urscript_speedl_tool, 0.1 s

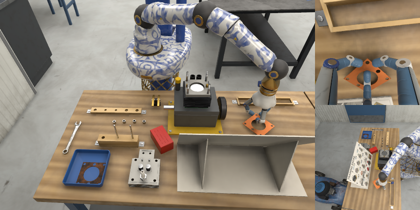R 405 700 620, 1 100 1, 78 0 -63, 25, tips 0 -21 132, 18 10 132, -19 10 133. Base. Camera 1450, -3 70 71, 100 4 0

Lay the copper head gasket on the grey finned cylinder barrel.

speedl(in_tool([-0.035, -0.071, -0.176, -0.01, 0.00, 0.24]), a=5)
rq_move(236)
set_thumb([0.000, -0.010, 0.005])
set_index([0.009, 0.001, 0.010])
set_middle([0.000, 0.000, 0.000])
set_base([0.000, 0.000, 0.00])
